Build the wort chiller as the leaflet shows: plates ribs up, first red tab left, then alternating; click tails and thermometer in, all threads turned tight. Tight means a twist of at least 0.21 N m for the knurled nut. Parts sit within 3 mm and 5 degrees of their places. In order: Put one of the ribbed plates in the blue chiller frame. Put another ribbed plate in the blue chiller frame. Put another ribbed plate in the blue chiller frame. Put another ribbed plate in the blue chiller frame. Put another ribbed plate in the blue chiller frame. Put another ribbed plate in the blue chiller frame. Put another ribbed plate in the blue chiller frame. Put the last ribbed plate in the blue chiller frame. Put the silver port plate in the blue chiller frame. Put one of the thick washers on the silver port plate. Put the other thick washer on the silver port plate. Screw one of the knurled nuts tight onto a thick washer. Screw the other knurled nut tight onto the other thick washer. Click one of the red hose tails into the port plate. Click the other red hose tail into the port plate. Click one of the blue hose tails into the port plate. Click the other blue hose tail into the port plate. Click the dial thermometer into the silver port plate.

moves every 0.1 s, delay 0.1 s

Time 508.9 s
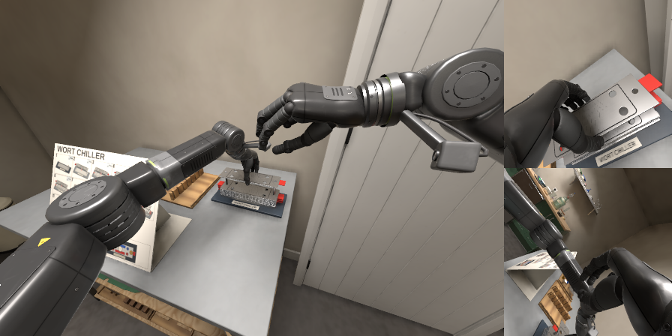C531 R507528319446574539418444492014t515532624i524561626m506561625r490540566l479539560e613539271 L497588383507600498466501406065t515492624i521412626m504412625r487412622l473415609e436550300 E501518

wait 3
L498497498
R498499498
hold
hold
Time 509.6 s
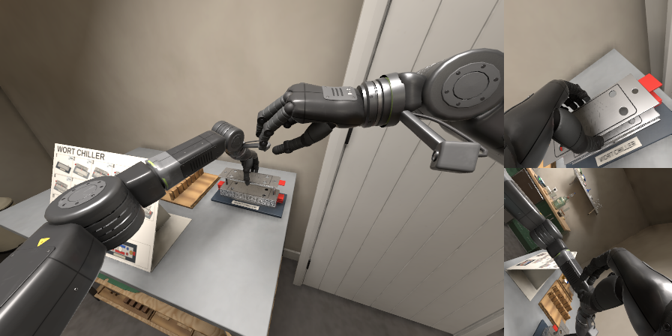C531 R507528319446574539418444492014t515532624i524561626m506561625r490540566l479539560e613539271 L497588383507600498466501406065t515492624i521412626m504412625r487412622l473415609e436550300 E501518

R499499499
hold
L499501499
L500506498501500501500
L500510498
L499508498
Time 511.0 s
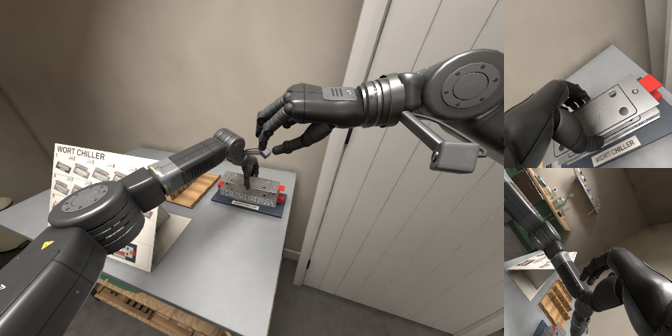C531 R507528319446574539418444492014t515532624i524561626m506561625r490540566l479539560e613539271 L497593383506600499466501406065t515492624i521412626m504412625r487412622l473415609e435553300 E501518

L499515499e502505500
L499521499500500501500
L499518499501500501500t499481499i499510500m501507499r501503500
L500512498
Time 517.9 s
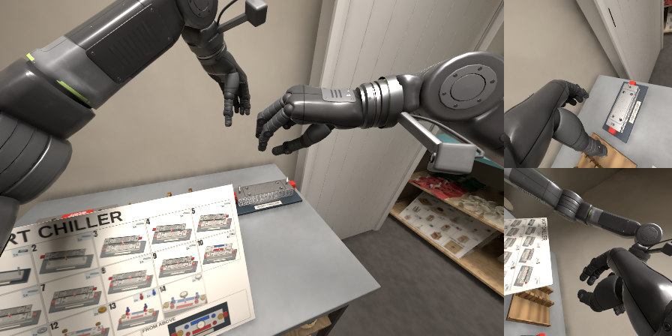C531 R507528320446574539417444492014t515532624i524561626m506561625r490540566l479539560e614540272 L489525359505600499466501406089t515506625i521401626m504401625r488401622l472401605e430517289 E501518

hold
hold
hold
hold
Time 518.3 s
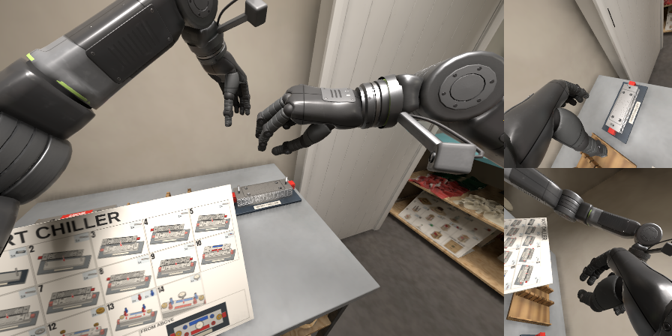C531 R507528320446574539418444492014t515532624i524561626m506561625r490540566l479539560e613540272 L489525359505600499466501406089t515506625i521401626m504401625r488401622l472401605e429517289 E501518

E513502
E540505
E576510
E608514
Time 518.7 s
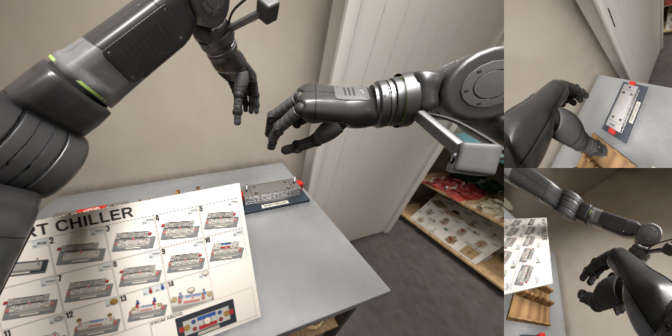C532 R514528319449574543417444498014t515532624i524561626m506561625r490540566l479539560e616539263 L499525359505600499459501409089t515506625i521401626m504401625r488401622l472401605e434517294 E505519

E628516
E630516
E616514
E585510
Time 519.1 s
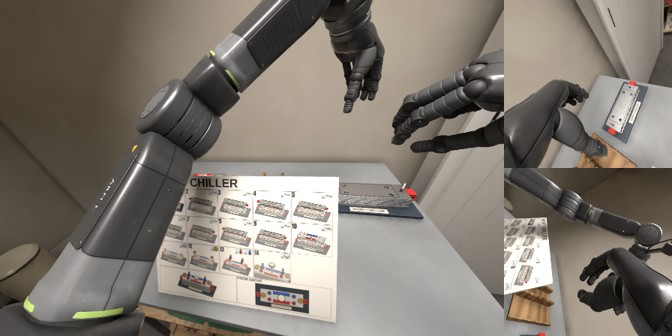C533 R555527301475574562426444537014t515532624i524561626m506561625r490540566l479539560e620539203 L562524344504600497421501439089t515506625i521401626m504401625r488401622l472401605e474516318 E534523

hold
hold
hold
hold
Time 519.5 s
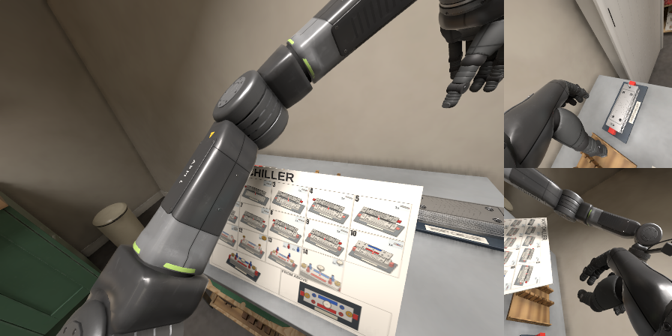C532 R571528287490574566436444553014t515532624i524561626m506561625r490540566l479539560e611539177 L586524327503600496409501458089t515506625i521401626m504401625r488401622l472401605e495516321 E547524

hold
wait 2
L489502504500499500500
L477505509500497500500
L462509516500495500500
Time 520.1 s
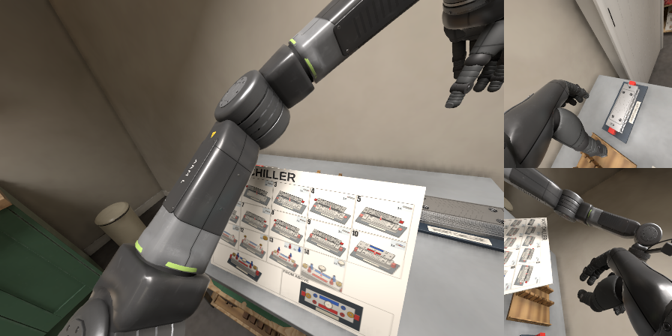C532 R571528287490574566437444553014t515532624i524561626m506561625r490540566l479539560e611539177 L585524327503600496409501458089t515506625i521401626m504401625r488401622l472401605e494517322 E547524

L453511519499493499500
L448513521499493499500
L447513521499493500500e451512522
L447513521499493501500
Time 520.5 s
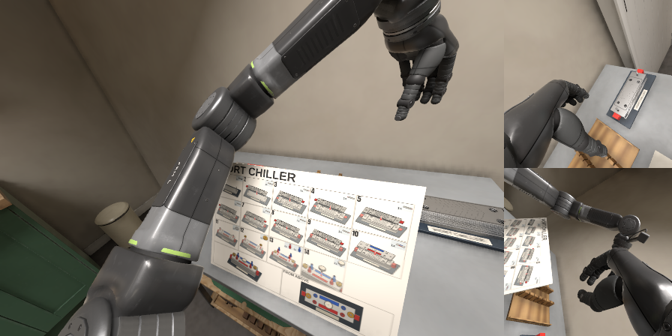C532 R571528287490574566437444553014t515532624i524561626m506561625r490540566l479539560e611539177 L569529334505600496413502451089t515506625i521401626m504401625r488401622l472401605e478522333 E547524

L447513521499493501500
L447514521499493500500
L448514522499492500500
L448513522500492500500
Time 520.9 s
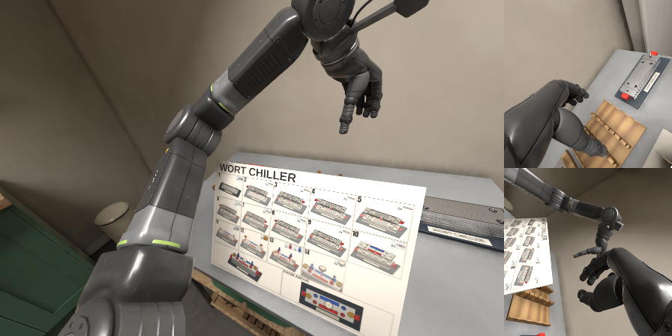C532 R571528287490574566437444553014t515532624i524561626m506561625r490540566l479539560e611539177 L548535342505600495418502442089t515506625i521401626m504401625r488401622l472401605e458528339 E547524

L448513521500493501500e453516501
L448513522500493501500e454515498
L450514527499492500500e457517496
L455513538499492500500e464516495
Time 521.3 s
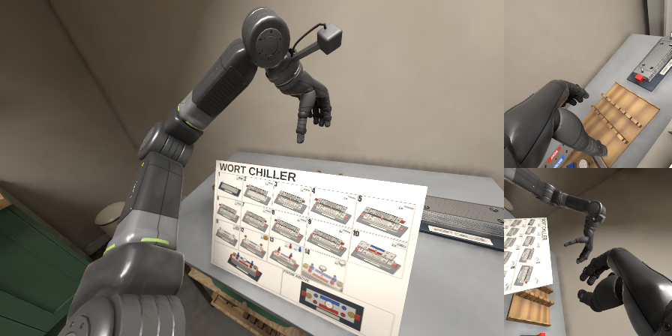C532 R571528287490574566437444553014t515532624i524561626m506561625r490540566l479539560e611539177 L527541351505600496425501434089t515506625i521401626m504401625r488401622l472401605e439534340 E547524

L460515550499492500500
L464516558500492500500
L465516559500491500500
L466515559500491500500
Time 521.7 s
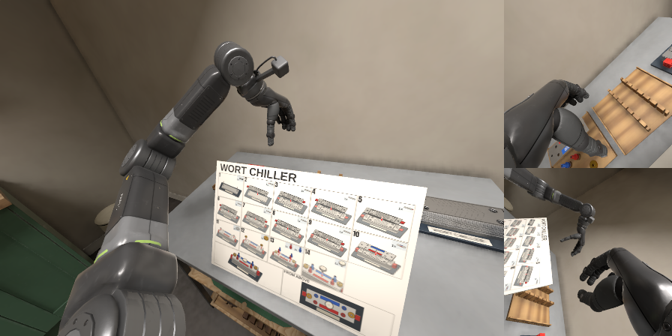C532 R571528287490574566437444553014t515532624i524561626m506561625r490540566l479539560e612539177 L510548371507600495433501426089t515506625i521401626m504401625r488401622l472401605e426542338 E547524

L466514559500491500500
L465515560500492500500e498503500
L466515560501492500500e502499501
L466515560501491500500
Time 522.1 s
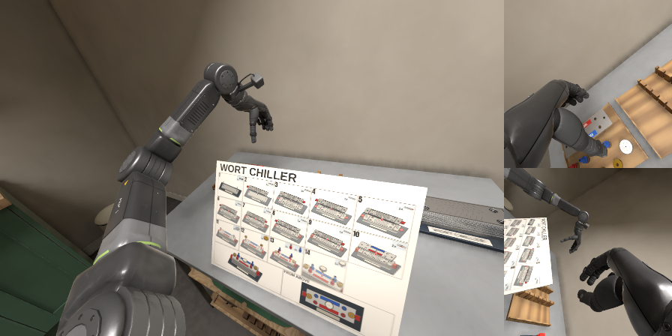C532 R571528287490574566436444553014t515532624i524561626m506561625r490540566l479539560e612539177 L496554395507600495443500418089t515506625i521401626m504401625r488401622l472401605e424545337 E547524

L468517558501491500500
L473526548501493500500
L480537536501495500500
L489549520
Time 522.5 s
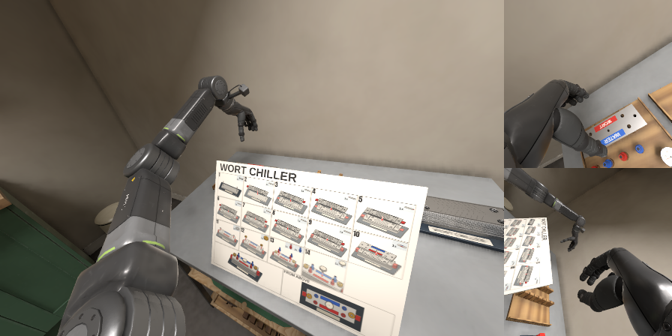C532 R571528287490574566437444553014t515532624i524561626m506561625r490540566l479539560e612539177 L483563418508600495452500412089t515506625i521401626m504401625r488401622l472401605e428545339 E547524

L497555506501498500500
L500554499
L501548498
L501537498
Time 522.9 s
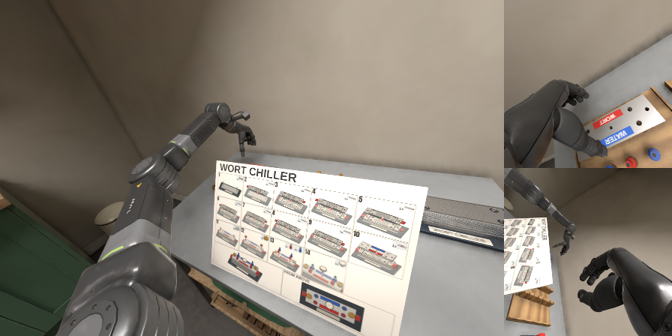C532 R571528287490574566436444553014t515532624i524561626m506561625r490540566l479539560e612539176 L480584423508600496455500411089t515506625i521401626m504401625r488401622l472401605e425552338 E547524

L501528498
L500514499e499501500
hold
hold
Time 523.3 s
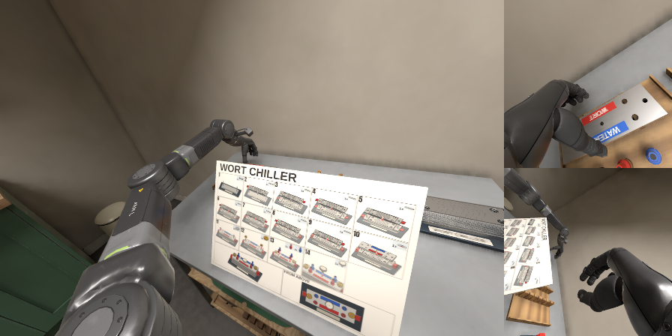C532 R571528287490574566436444553014t515532624i524561626m506561625r490540566l479539560e612539176 L480597423508600496455500411089t515506625i521401626m504401625r488401622l472401605e423556338 E547524

hold
hold
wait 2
L502498497
hold
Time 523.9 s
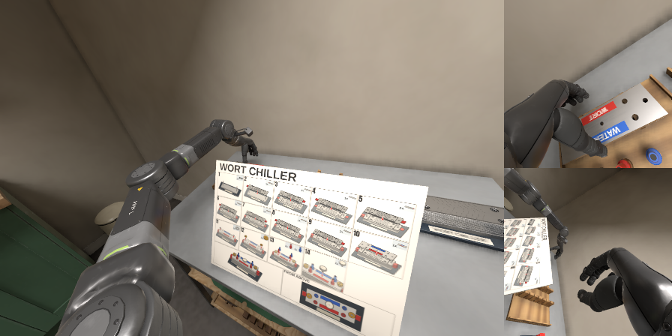C533 R571527287490574566436444553014t515532624i524561626m506561625r490540566l479539560e612539176 L480596423508600496455500411089t515506625i521401626m504401625r488401622l472401605e423555338 E547524

hold
hold
L500507498
L500516497
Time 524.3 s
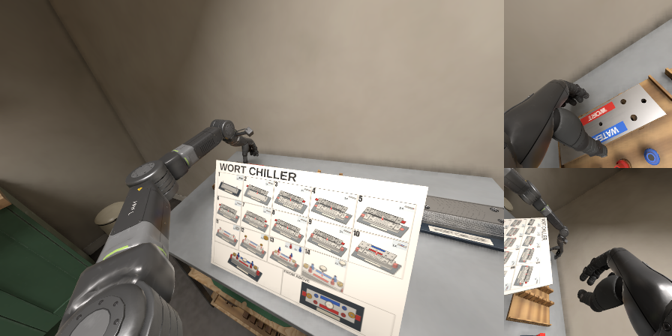C533 R571527287490574566436444553014t515532624i524561626m506561625r490540566l479539560e612539176 L481596423508600496455500411089t515506625i521401626m504401625r488401622l472401605e423555338 E547524

L499523497
L499524498
L500520498
L501513498
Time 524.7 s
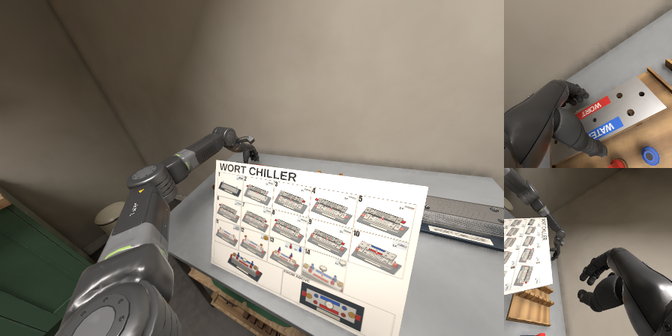C533 R571527287490574566436444553014t515532624i524561626m506561625r490540566l479539560e612539177 L480605422508600496455500411089t515506625i521401626m504401625r488401622l472401605e422557337 E547524

L501505499
L500501499
hold
hold
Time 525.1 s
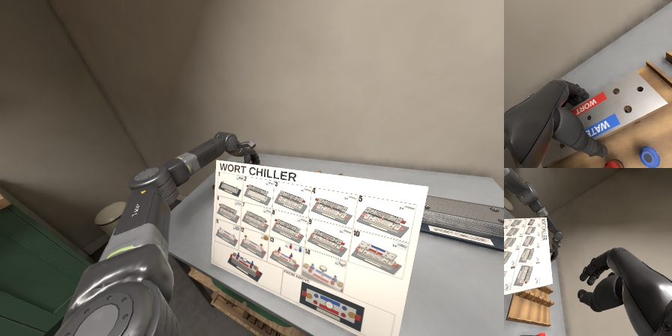C533 R571527287490574566436444553014t515532624i524561626m506561625r490540566l479539560e612539176 L481609422508600496455500411089t515506625i521401626m504401625r488401622l472401605e422558337 E547524

hold
Lt500496500i500504500m500506500r500505500
Lt500490500i500510500m500511500r500511500l500505502
Lt500490499i500510499m500512500r500511500
Lt500490499i500509499m500505500r499504500l500505502
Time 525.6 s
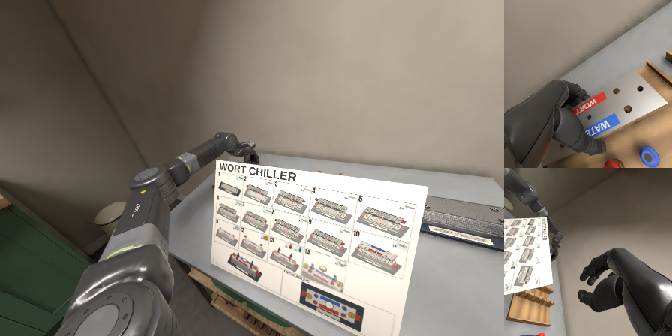C533 R571527287490574566436444553014t515532624i524561626m506561625r490540566l479539560e612539176 L481609422508600496455500411075t515499625i521409626m504409625r488409622l472404606e422558337 E547524

Lt500497500i500499500m500501500l501506503
Lt500483501i500505501m500504500r500502500
Lt501469499i500513501m500508499r500504500
Lt502466497i500516500m500509499r500505500
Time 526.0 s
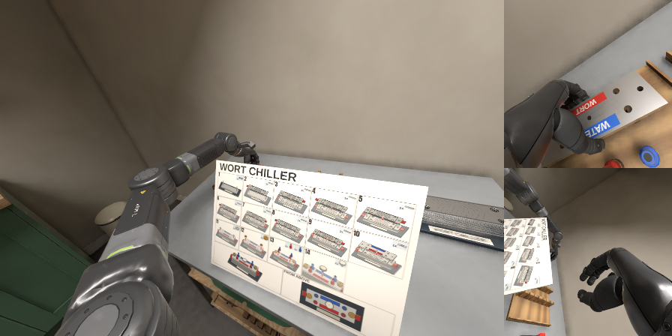C533 R571527287490574566436444553014t515532624i524561626m506561625r490540566l479539560e612539176 L481609422508600496455500411071t515496625i521410626m504410625r487410622l473410609e422559337 E547524

Lt502465495i500518499m500513498l500502500
Ll500503500
hold
Lm500512499
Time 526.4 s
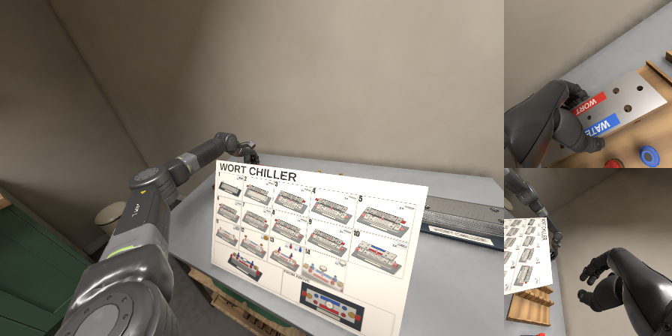C533 R571527287490574566436444553014t515532624i524561626m506561625r490540566l479539560e612539177 L481609422508600496455500411069t516495625i521411626m504411625r487411622l473413609e422558337 E547524

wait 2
L500495499
L500492499
L500487499
L500481498
L500475498
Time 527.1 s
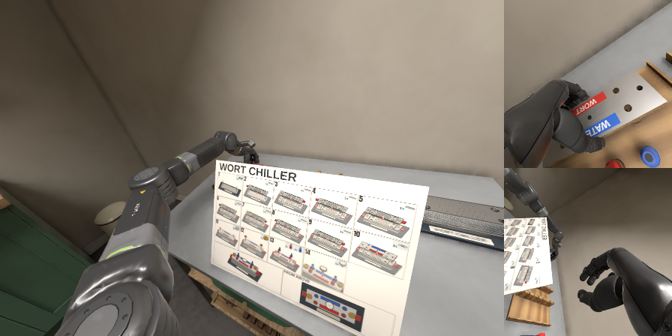C533 R571527286490575566436444553014t515532624i524561626m506561625r490540566l479539560e612539176 L480608422508600496455500411069t516495625i521411626m504411625r487411622l473413609e422558337 E547524

L500469498t500466495r501505500
L500459499
L500450497500501500500
L499446488
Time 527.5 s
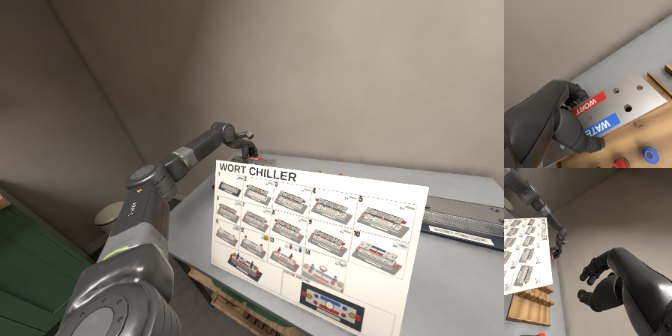C533 R571527286490574566436444553014t515532624i524561626m506561625r490540566l479539560e612539176 L480597422508600496455500411069t516495625i521411626m504411625r488411622l473413609e422556337 E547524

L497450477e489486495
L494456464
L492461455
L491465450
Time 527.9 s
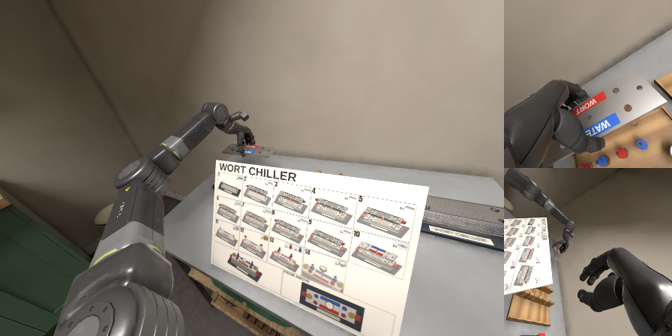C533 R571527286490574566436444553014t515532624i524561626m506561625r490540566l479539560e612539176 L479578414508600496454500411069t516495625i521411626m504411625r488411622l473413609e418551335 E547524

L492465450
L492466450
L493466450t499466495
L492466451
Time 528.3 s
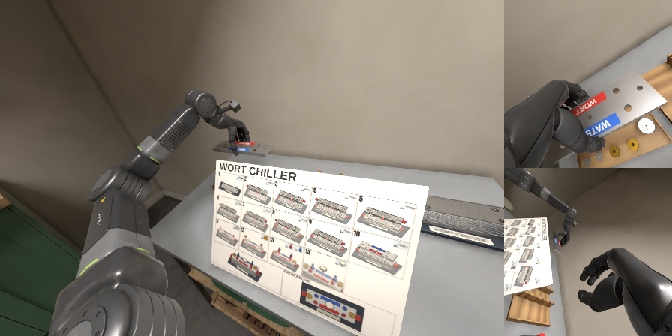C533 R571527286490574566436444553014t515532624i524561626m506561625r490540566l479539560e612539176 L476565395508600497455501411069t516495625i521411626m504411625r488411622l473413609e407551329 E547524

L493468454
L494473462
L496481473
L498489486
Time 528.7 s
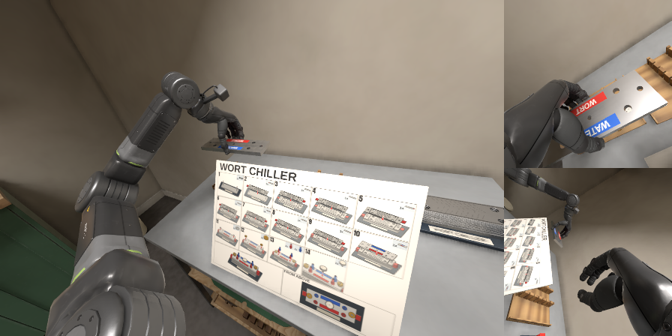C533 R571527287490574566436444553014t515532624i524561626m506561625r490540566l479539560e612539177 L473554378508600497455501411069t515495625i521411626m504411625r488411622l473413609e403551325 E547524

L500494494
hold
hold
L500497498
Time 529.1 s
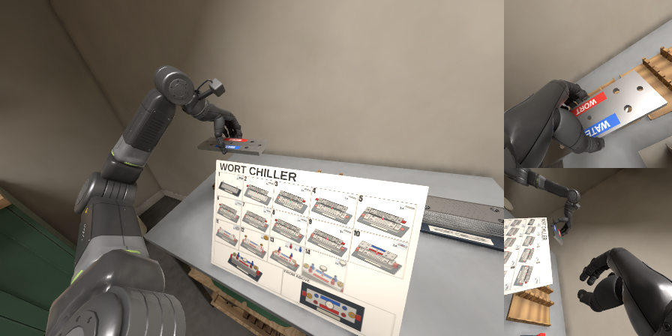C533 R571527287490575566436444553014t515532624i524561626m506561625r490540566l479539560e612539177 L473551374508600496454500411069t515495625i521411626m504411625r488411622l473413609e402551325 E547524

hold
R500498498
R499494497e499496500 L499492498e500494500
R498487497e497489499 L499485497e499488499
R498479496501500499500e495482499 L499476497501500499500e499481499
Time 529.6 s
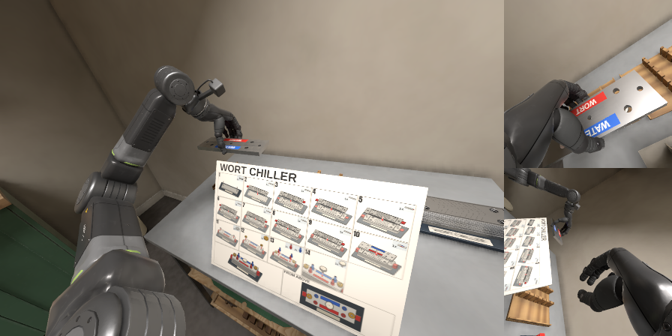C532 R571527287490574566437444553014t515532624i524561626m506561625r490540566l479539560e612540177 L473551374508600496454500411069t515495625i521411626m504411625r488411622l473413609e403552325 E547524

R498474496e494480500 L498472497e502479500
R499475497e494481501 L499473498e503480501
R500481499e495484501 L500479498e502482500
R501484499e495485500 L501482499e501484500
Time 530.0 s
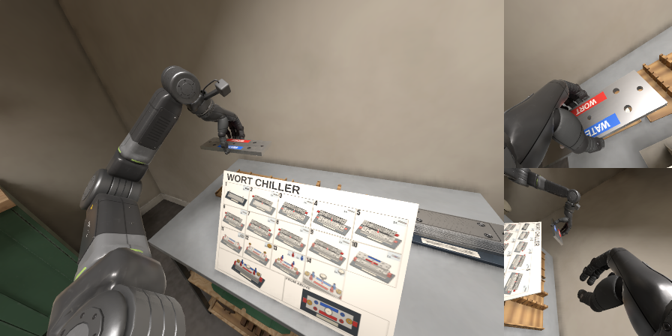C531 R575526289491574567436444553014t515532624i524561626m506561625r490540566l479539560e614540180 L477550378509600496454501411069t515495625i521411626m504411625r488411622l473413609e407552329 E547524

R501484499e495485499 L500482499e501484499
R500484498e495484498 L500482498e500484499
R499484498e495484499 L500481498501500500500e500483499
R500482498e495482499 L500479498e501482500
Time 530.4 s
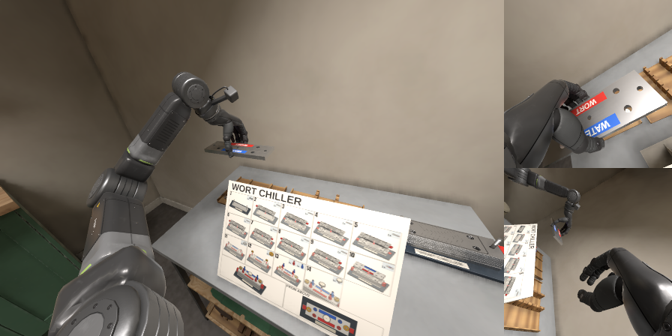C529 R578528293491574566437444554014t515532624i524561626m506561625r490540566l479539560e615542182 L481552381509600496454501411069t515495625i521411626m504411625r488411622l473413609e411554333 E547524

R500482498e495483499 L500480499e501483499
R501483498e495483499 L500480499e502483500
R500481499e496481500 L501479499e504482500
R501481499e496480500 L500478498e503482500
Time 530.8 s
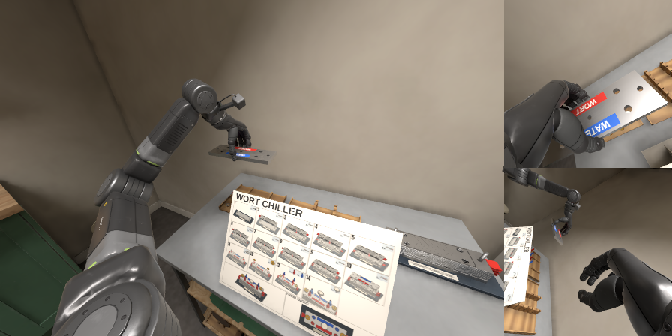C528 R582530296491574567437444554014t515532624i524561626m506561625r490540566l479539560e617544185 L485554385509600497453501412069t515495625i521411626m504411625r488411622l473413609e415556336 E547524

R501482499e496482500 L500480498e503484500
R501484498e497485500 L500482498e503485500
R500483498e497484500 L501481499500500500500e504485501
R501484499e497484500 L500482499e504486500
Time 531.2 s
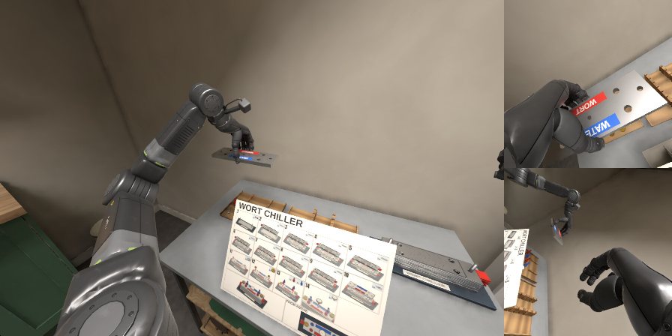C527 R585531299491574566437444554014t515532624i524561626m506561625r490540566l479539560e618544187 L488555388509600497453501412069t515495625i521411626m504411625r488411622l473413609e419557339 E547524

R501483499e497482501 L500481499e504484501
R501484499500500501500e497483500 L501482498500500501500e503484500
R501489499e498486499 L501487499e501486499
R501496499 Le500494499
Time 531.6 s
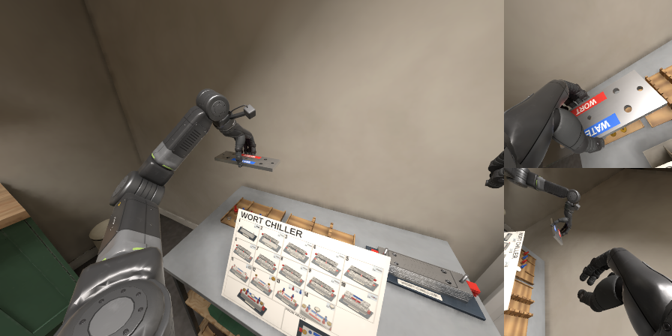C526 R589533301491574566437444554014t515532624i524561626m506561625r490540566l479539560e619546190 L491557390508600496453500412069t515495625i521411626m504411625r488411622l473413609e423559341 E547524

hold
hold
Li499518499m501513498r499505500
hold
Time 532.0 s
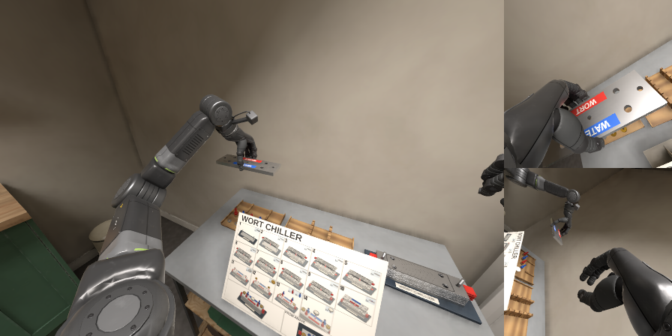C526 R589536302491574566437444554014t515532624i524561626m506561625r490540566l479539560e620547190 L492560391508600496453500412069t515495625i521411626m504411625r488411622l473413609e423560342 E547524

hold
B501498494
B504492480
B507485461
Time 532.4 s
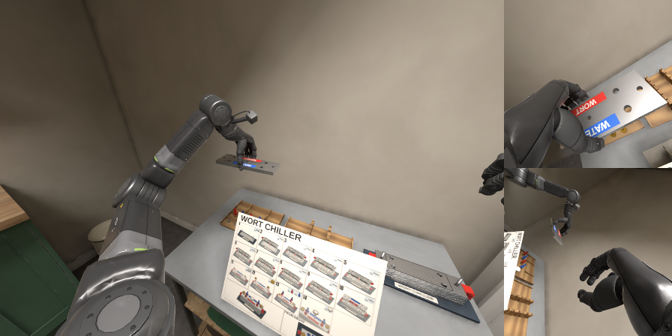C526 R589535302491574566437444554014t515532624i524561626m506561625r490540566l479539560e620547190 L492560391508600496453500412069t515495625i520411626m504411625r487411622l473413609e423560341 E547524

B509479445
B510476435
B511474432
B510475435
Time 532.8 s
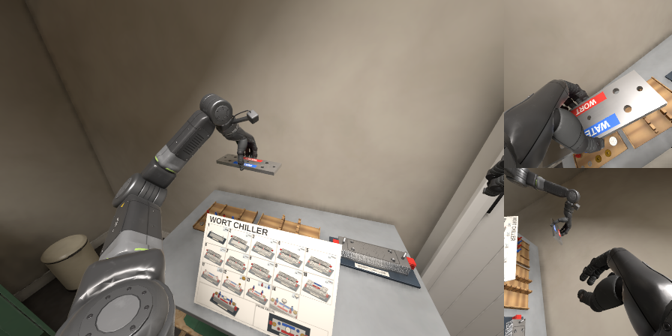C526 R590535302491574566437444554014t515532624i524561626m506561625r490540566l479539560e619547192 L493559391508600496453500412069t515495625i520411626m504411625r487411622l473413609e419560340 E547524

B509479444
B506485459
B504492477
B502496487
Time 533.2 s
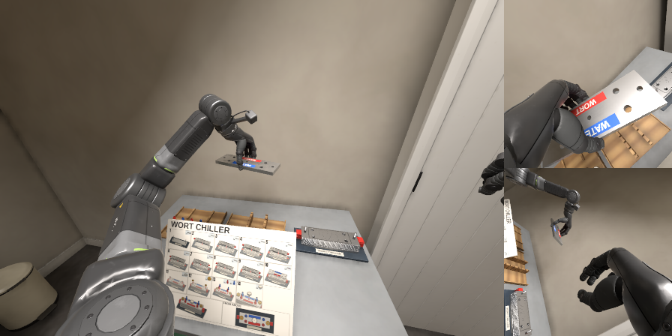C526 R589535302490574566437444554014t515532624i524561626m506561625r490540566l479539560e618546191 L492559391507600496453500412069t515495625i520411626m504411625r487411622l473413609e420560342 E547524

B505494481
B510489464
B515484447
B518480436
